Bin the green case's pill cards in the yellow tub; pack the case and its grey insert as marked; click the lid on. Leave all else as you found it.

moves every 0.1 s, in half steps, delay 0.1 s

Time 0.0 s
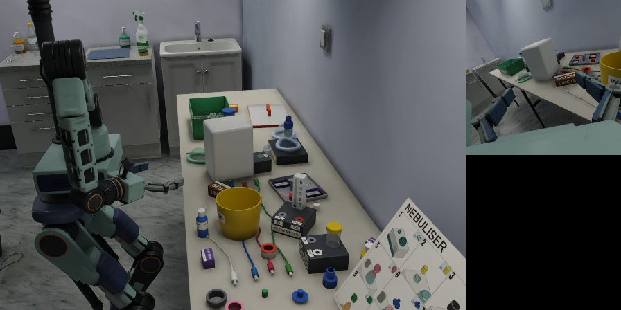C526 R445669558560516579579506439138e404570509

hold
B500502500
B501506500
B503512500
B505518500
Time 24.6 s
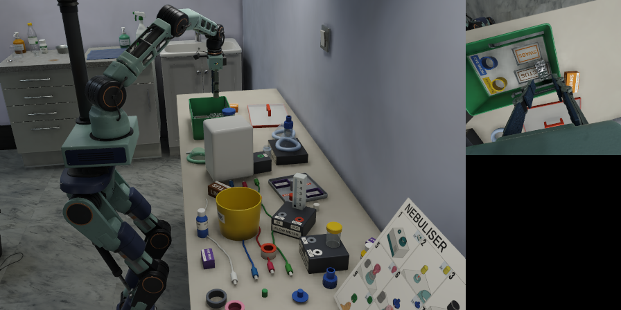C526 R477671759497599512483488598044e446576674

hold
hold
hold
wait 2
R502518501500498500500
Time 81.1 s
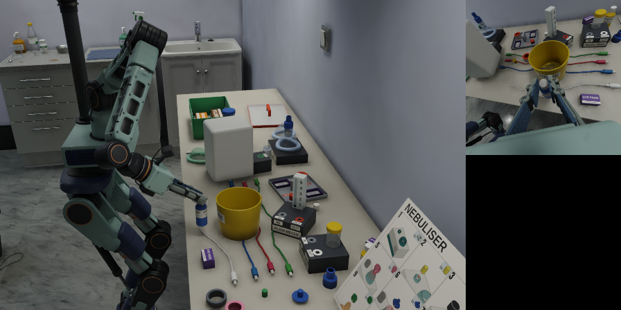C526 R472672526568564536547500412022e441571568

R492450525500488500500
R486438551500480500500
R479438574500476500500
R474446590501476498500e486450554
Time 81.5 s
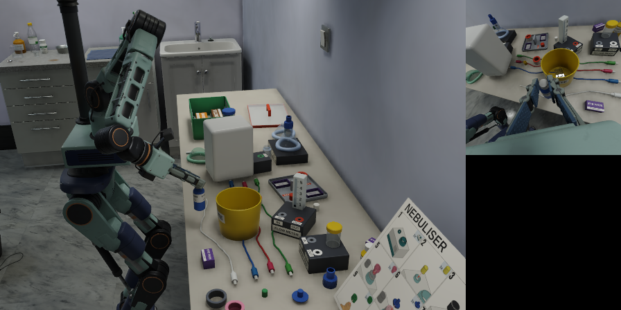C526 R470660534564564543556500417022e440565573

R472456599501476498500
R472464602502476501500
R469470605502476501500
R468474606502476501500
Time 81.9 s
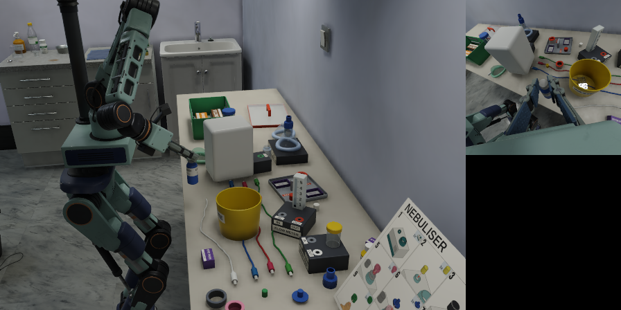C526 R464651556556564553569499428022e435554586

R469478605502476501500
R471482606502478501500
R471482609502478501500
R474480609500478500500
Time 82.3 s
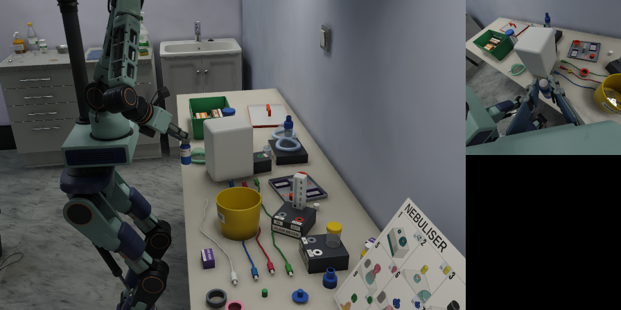C526 R458646579546564561580500440022e424544600

R477480608501478498500
R480480611503478500500
R484478609502478501500
R490476609500478500500
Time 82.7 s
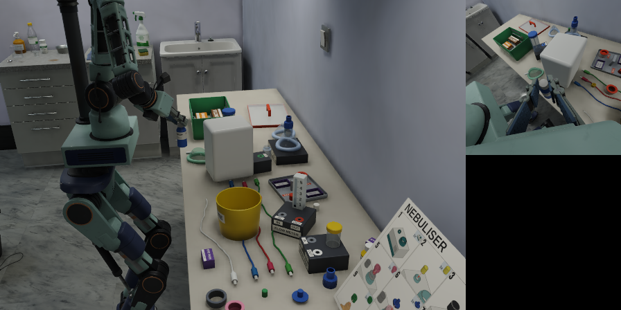C526 R453642603535564568589500454022e405536611

R494476610500480500500
R498476611503480500500
R504474608503480500500
R511472608501480498500
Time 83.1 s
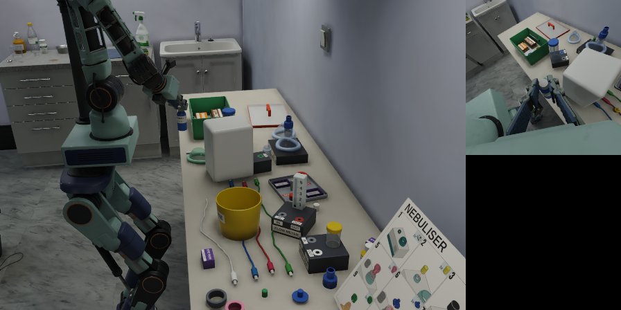C526 R452637627524564573595500469022e383535616

R519470608501478498500
R526472608503480500500
R533476606503480500500
R533484606501480498500
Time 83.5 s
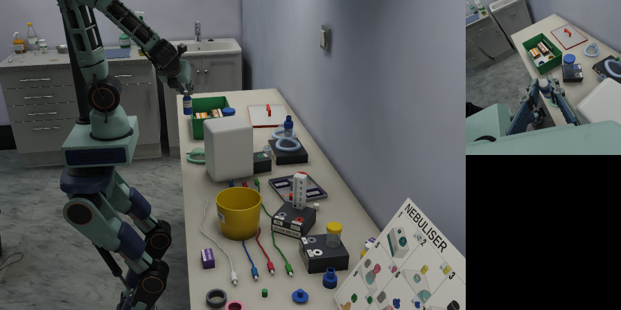C526 R456632650511565575599500485022e378536616

R529496608503478500500
R525508610503478500500
R522520607503478500500
R518532606501478498500
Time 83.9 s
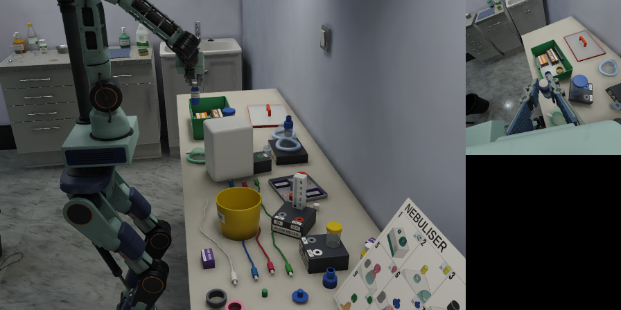C526 R462632674498565576600501502022e390535618

R515542604501480498500
R510550603501480498500
R509556599503480500500
R505560593503480500500e583530562
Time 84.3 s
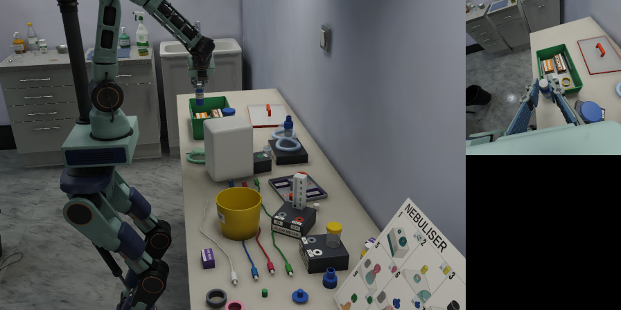C526 R464641696485565575598500519022e409536626

R504558582501482498500
R502552569501484498500
R502540551501490498500
R502530535500494500500
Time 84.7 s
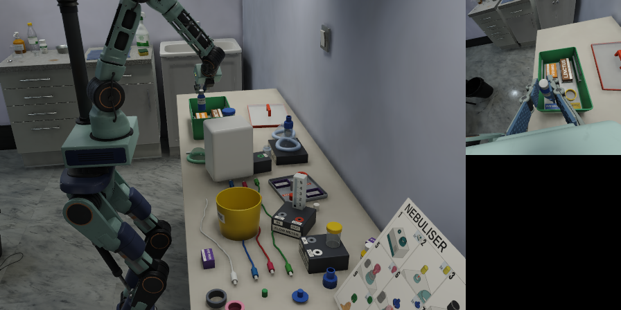C526 R465653712475564573595500532022e425543639

R502518520500496500500
hold
hold
hold
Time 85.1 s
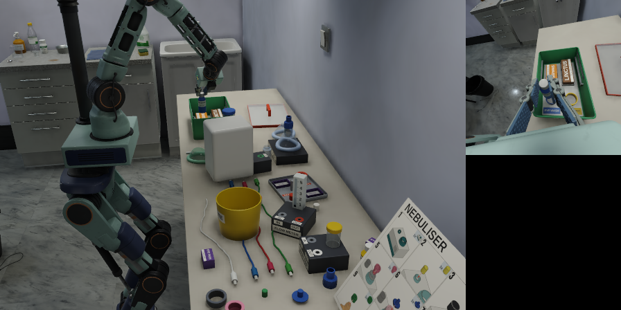C526 R465656716473564572594500535022e429546642

hold
hold
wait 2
R497510503
R496520505501502498500
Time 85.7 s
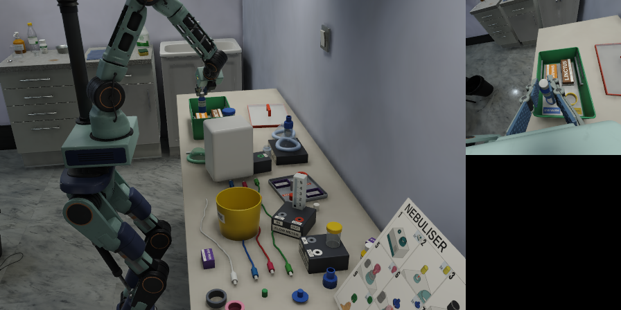C526 R465656716474564572594500534022e429546642

R499528504
R499534502
R500548500
R500556500
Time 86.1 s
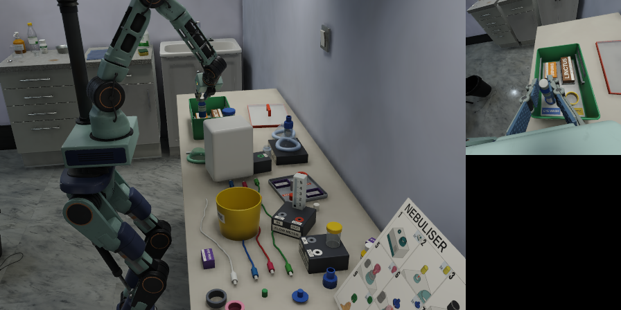C526 R464663717475564573594499534022e432548644

R500550500
R501540498
R501532498
R500528500
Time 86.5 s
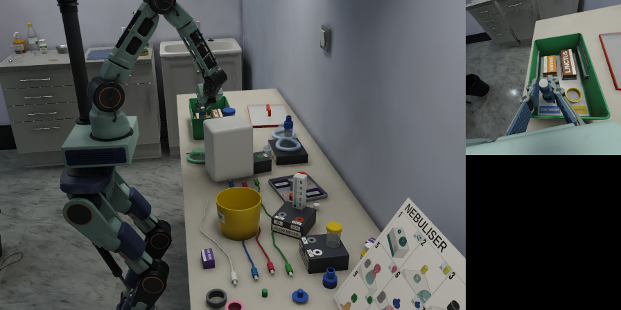C526 R464674716474564573594499534022e440553647

R499528502
R500526500
R500518500
R500512500
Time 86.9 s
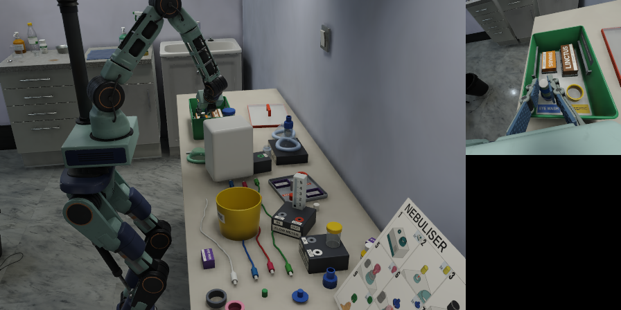C526 R464679716474564573594499534022e444557649

hold
hold
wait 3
R500500500500500500517
R500496500
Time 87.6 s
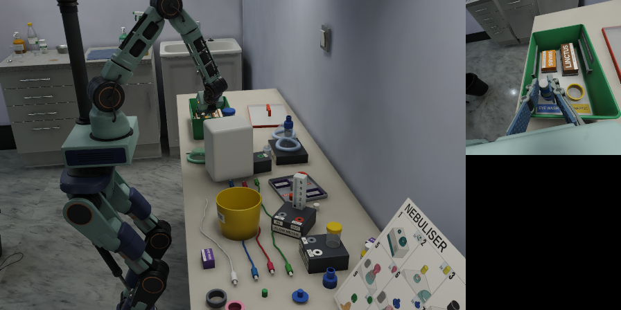C526 R464680716474564573594499534022e445558649

R500480500
R500462500
R499440502
R499424502
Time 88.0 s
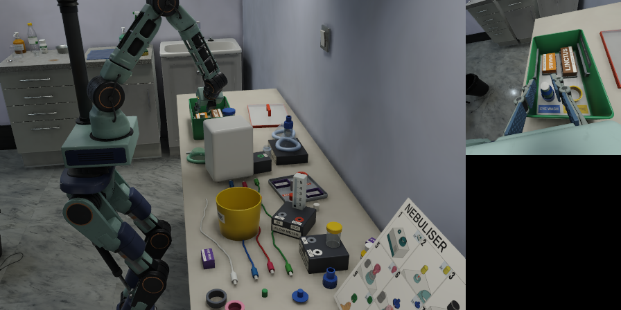C526 R464675716475564573594499534039e442555648

R498414499
R498412499
R500414500
R499418502
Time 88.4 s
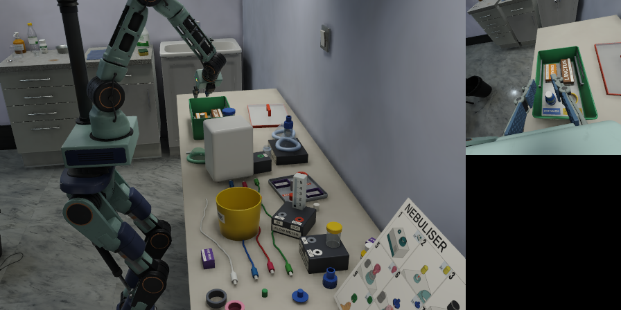C526 R464656716475564573594499534039e430546642

R500426500
R500436500
R500454500
R500470500
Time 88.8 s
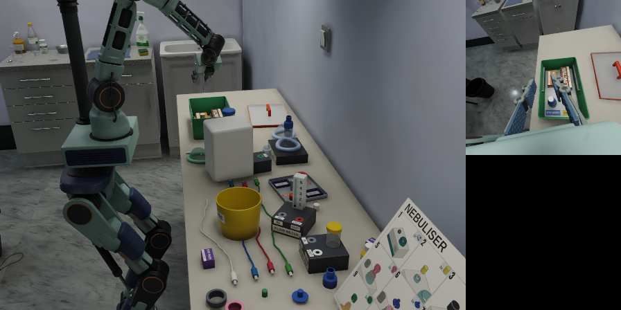C526 R464641716475564573594499533039e420541637

R500484500
hold
hold
hold
B500499500
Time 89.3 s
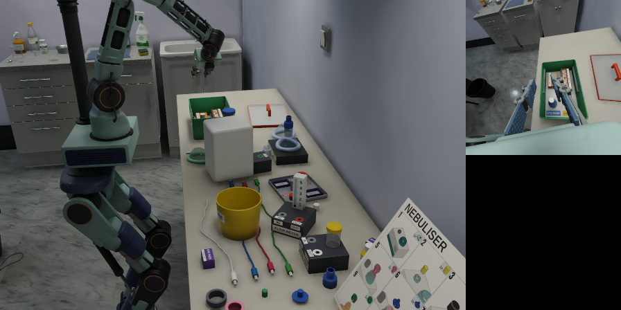C526 R464638716474564573594499534039e418540636

B500497500
R500500500 B500494500
B501490500
B501487500
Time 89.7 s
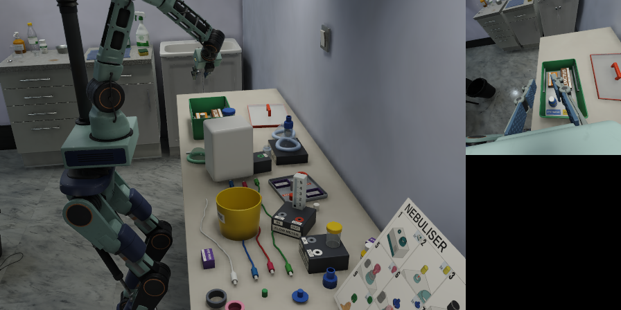C526 R464638715474564573594499534039e418540635

B502484500
B502482500
B502479500
B502476500
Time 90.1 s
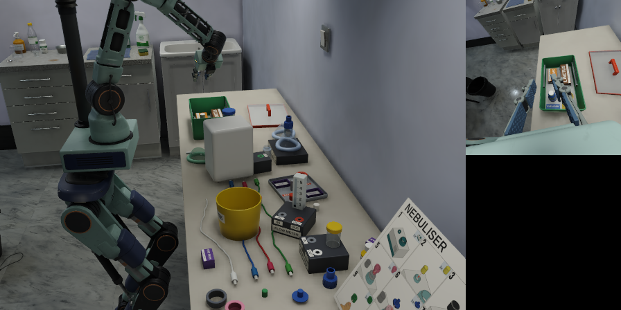C526 R466638707474564573594499534039e420540628

B502473500
B502471500
B503469500
B503468501
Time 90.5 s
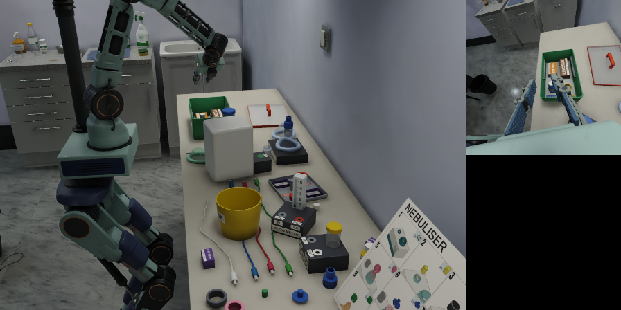C526 R467638695474564573594499534039e421540616

B503466501
B503464500
B503463500
B503462500
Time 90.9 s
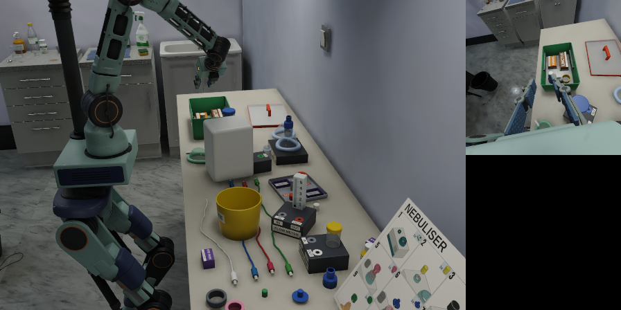C526 R470638680474564573594499534039e424540602

B504462500
B504461500
B503461500
B503461500
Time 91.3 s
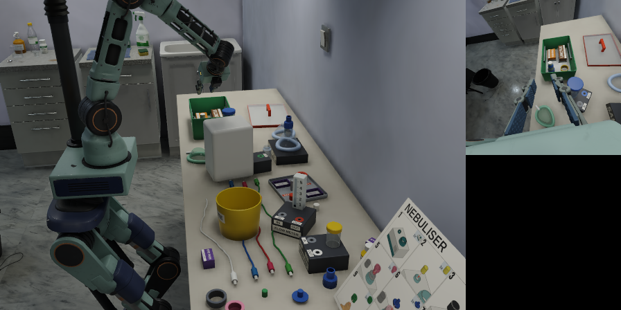C526 R473638663474564573594499534039e427540585

B503462500
B504462501
B503464501
B503465500
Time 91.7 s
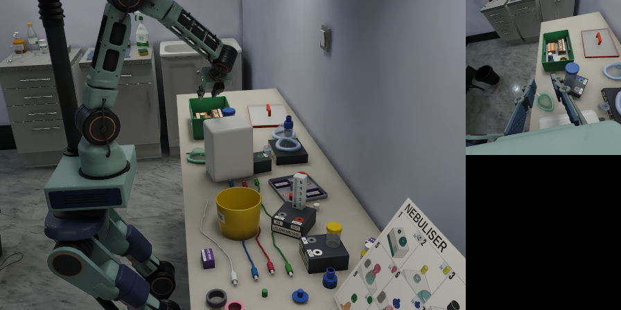C526 R475638647474564573594499534039e429540568

B503466500
B503468500
B503469500
B502471500
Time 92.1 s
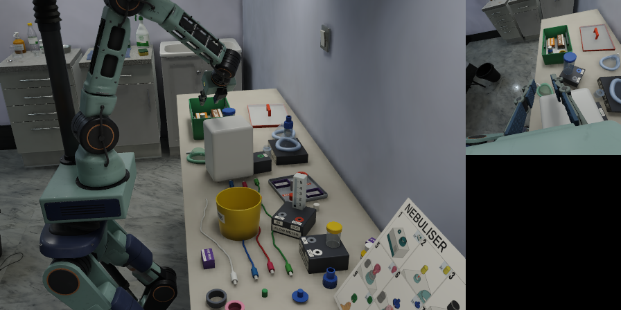C526 R477638632474564573594499534039e432540553

B502474500
B502477500
B502479500
B502482500
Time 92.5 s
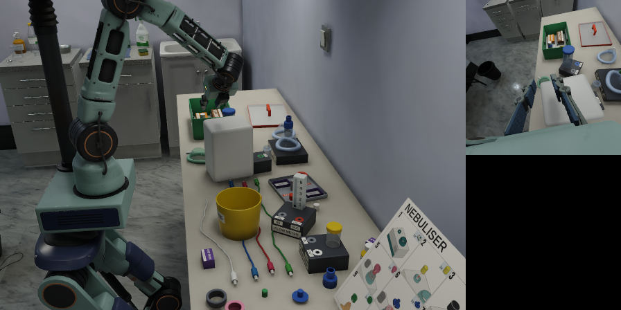C526 R479638621474564573594499534039e433540542

B501485500
B501488500
B501491500
B501494500
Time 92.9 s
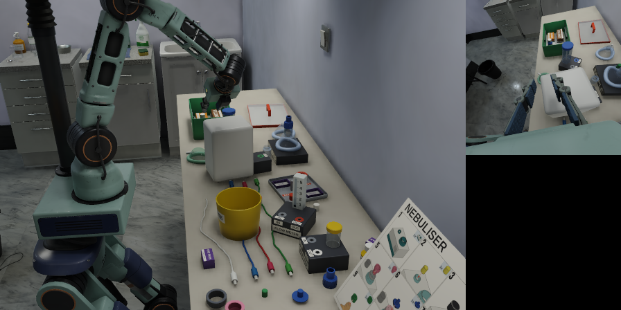C526 R480638615474564573594499534039e435540535

hold
hold
hold
hold
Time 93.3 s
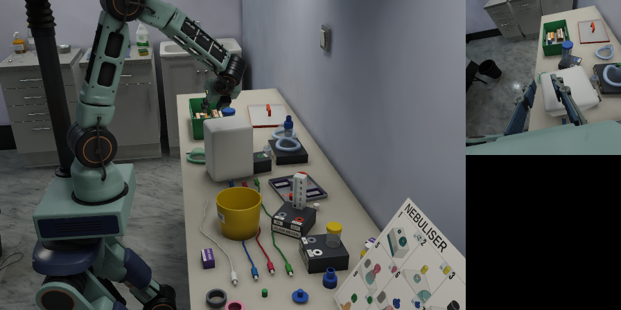C526 R480638614474564573594499534039e435540534

hold
R501500480498500499515
R500500456496502499500
R500502429494502498500
R499506408494502498500
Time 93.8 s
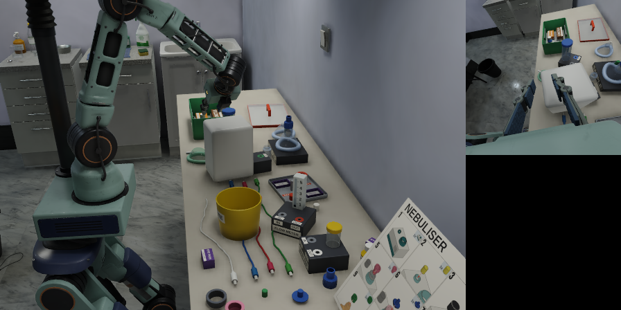C526 R480638610475565572594499533048e433539532

R501506396491504498500
R500508391491504498500
R499512389491502498500
R500516391488502498500
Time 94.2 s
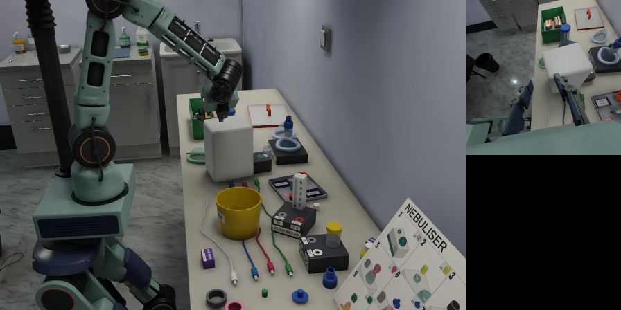C526 R480639588479569569595499531054e427537525

R500518391488502498500
R500520391488502498500
R500522388490502499500
R500524391490504499500
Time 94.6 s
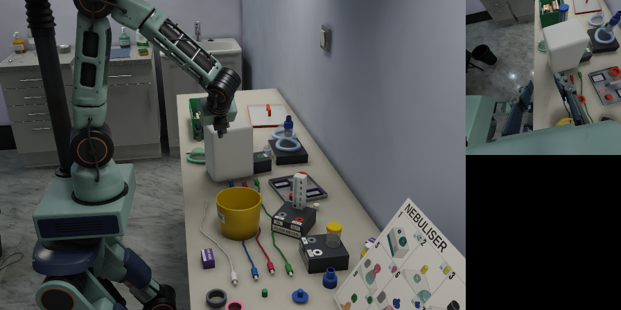C526 R480642564481574565596499528054e424536521

R500528391488504498500
R501532393488502498500
R501540393488502498500
R502548398488502498500
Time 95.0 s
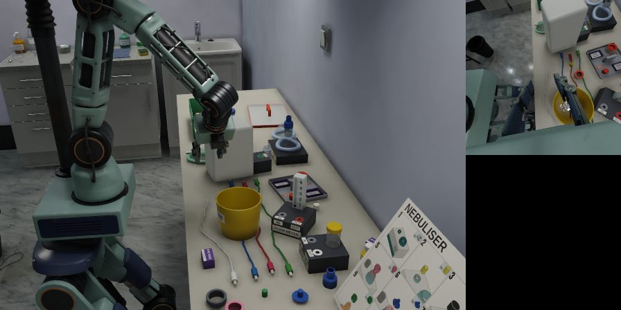C526 R480648541484578561597499526054e427537518

R501554402488504498500
R502560405488504498500
R501566409488502498500
R500570413488504498500
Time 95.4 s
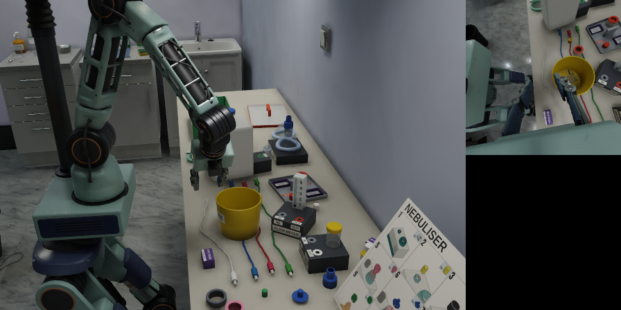C526 R480659519487582556597500523054e437540514

R500574419488504498500e565532482
R499574426488504498500e566534480
R501566440490502499500e553532477
R501556452491502498500e541528479
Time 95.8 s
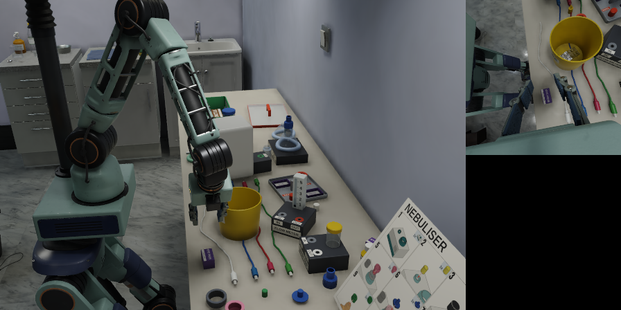C526 R480675502490586550598500520054e452547509

R501540467
R501526480496502499500
R501514490
hold
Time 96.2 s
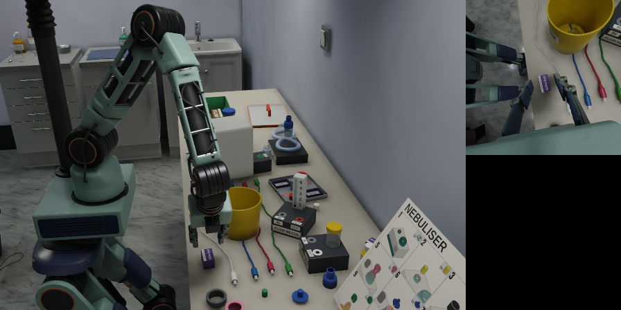C526 R480685494491588547598500519054e460552505

hold
hold
hold
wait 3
R496516499
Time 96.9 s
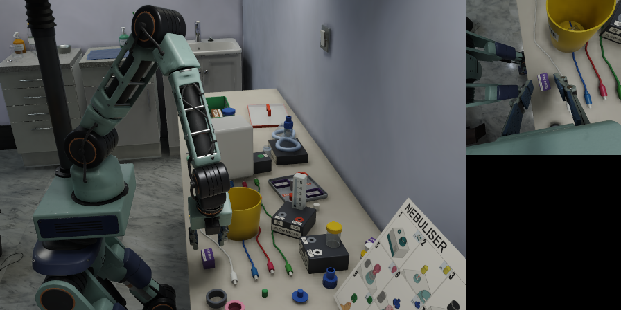C526 R480685493491588546598500519054e460552505

R494532500
R496538502
R498536506501498498500
R498526506
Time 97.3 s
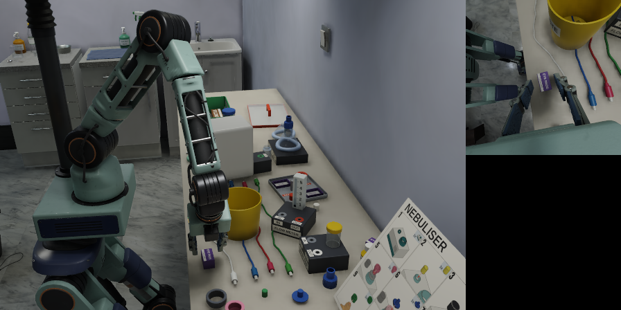C526 R479691494491588547598500519054e463555503

R499518504500500500500
R500508503
hold
hold
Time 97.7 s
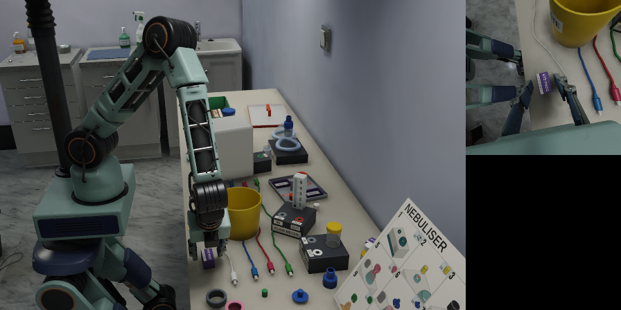C526 R479695495491588547598500519054e466558502

R500500500500500500473
hold
hold
hold
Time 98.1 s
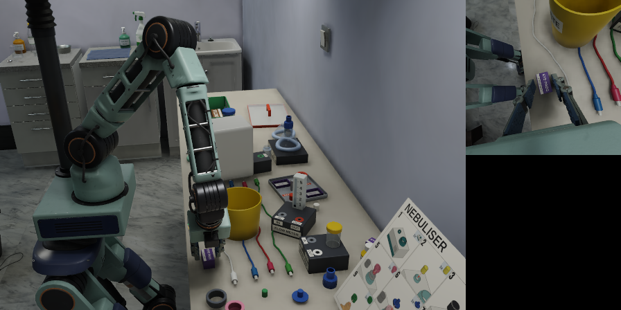C526 R479695495491588547598500519037e466558502

hold
hold
R500498500
R500490500
R500480500
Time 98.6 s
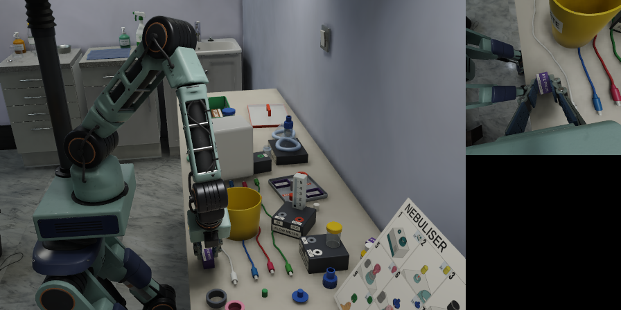C526 R479695495491588547598500519029e466558502

R500468500
R500460500
R498464499
R500474500
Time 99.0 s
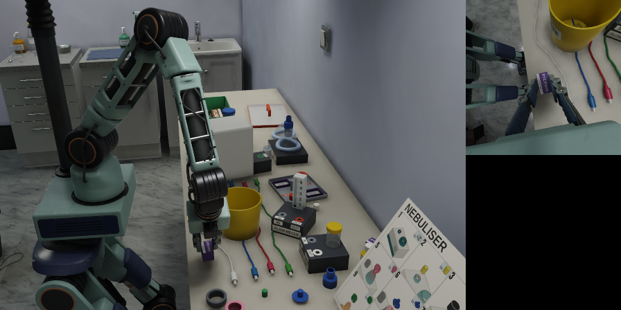C526 R479687494491588547598499519029e461554504

R500486500
R500496500
hold
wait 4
R508484509500506500500
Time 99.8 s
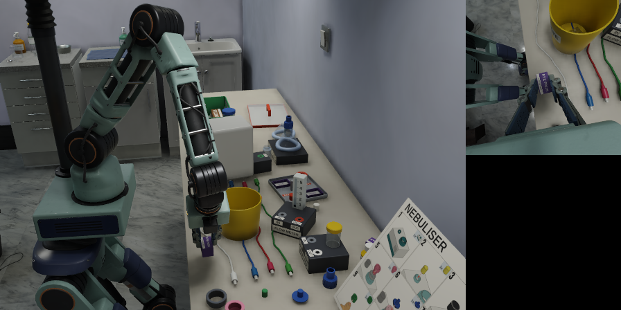C526 R479685494491588547598500519029e459552505

R517466517500512500500
R527444528500516500500
R534428537500522500500
R539416543500526500500
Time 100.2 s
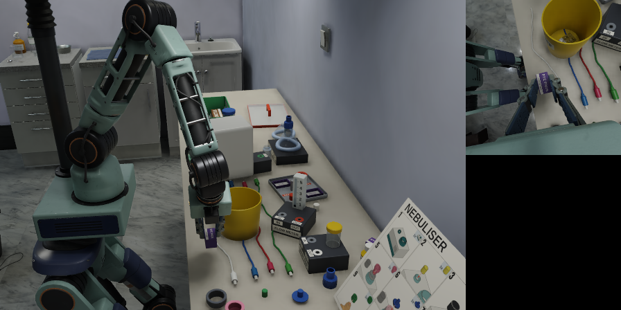C526 R482678498495588547599500512029e453548508

R539412546503528500500
R541412545503528500500
R545414546503528500500
R550420552503530500500
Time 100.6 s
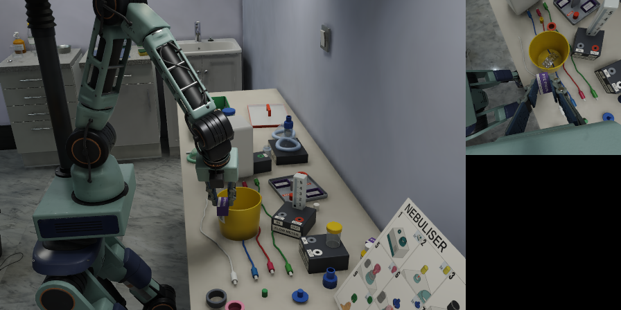C526 R491659507504588547600500491029e436539514

R556434560503532500500
R564454567503532500500
R570474572503532500500
R576492577503532500500
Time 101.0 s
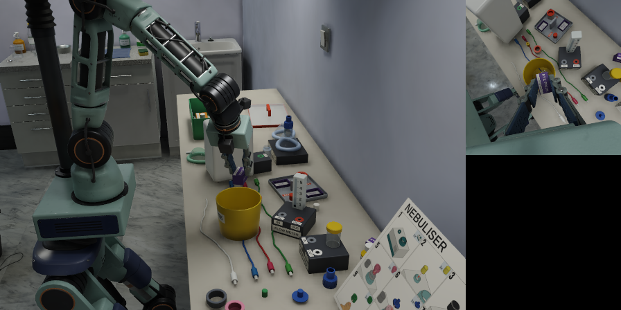C526 R503645520515588546595500469029e425536517

R573506577501530498500
R573514577501528498500
R575516579501530498500
R575516576501530498500
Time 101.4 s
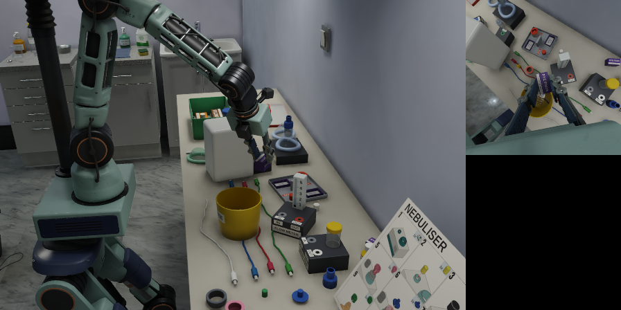C526 R520645537525588542586500448029e429537521

R575518576503528497500
R573522575503528497500
R572530573501530498500
R569542571501530498500
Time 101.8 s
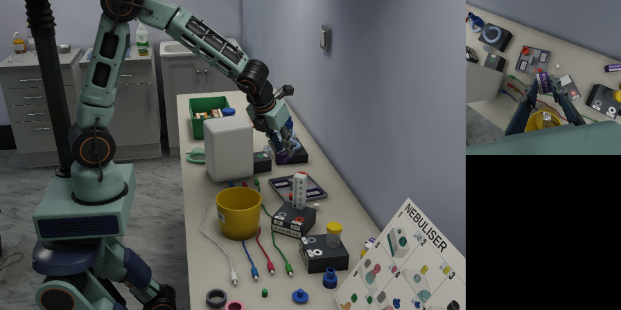C526 R536649553533587536573501431029e438541529

R564554567501530498500
R559568557500530497500e549544570
R553578552500530497500
R545584546501530498500
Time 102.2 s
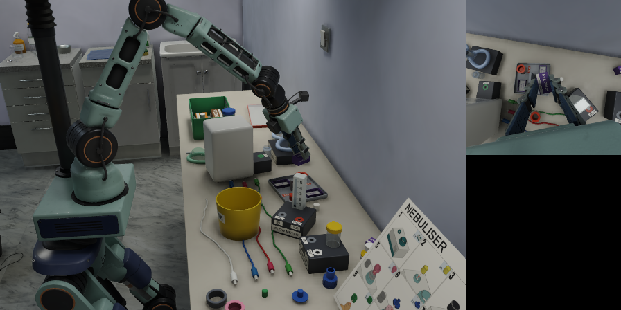C526 R550660568541587528555501417029e450549542

R542582538501528498500
R535572532500522497500
R529558527500518497500
R521542518498514499500
